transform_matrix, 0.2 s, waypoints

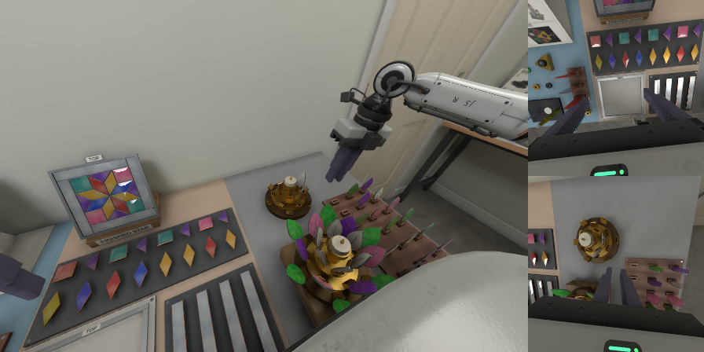R 398 -391 140, 9 16 -98, -17 -97 -17, 20. L 350 270 219, 0 0 -100, 0 -100 0, 128. Base. Camera 145 -38 478, 67 -33 -66, -44 -90 0
right matrix: 0.981 -0.172 0.093 0.398 -0.185 -0.970 0.159 -0.391 0.063 -0.173 -0.983 0.140; gripper: 0.020
left matrix: 1.000 0.001 0.000 0.350 0.001 -1.000 -0.001 0.270 0.000 0.001 -1.000 0.219; gripper: 0.128
base: 0.000 0.000 0.000

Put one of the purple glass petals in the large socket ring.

right matrix: 0.978 0.200 0.058 0.385 0.190 -0.971 0.148 -0.416 0.085 -0.134 -0.987 0.137
left matrix: 1.000 0.001 0.000 0.350 0.001 -1.000 0.000 0.270 0.000 0.000 -1.000 0.219
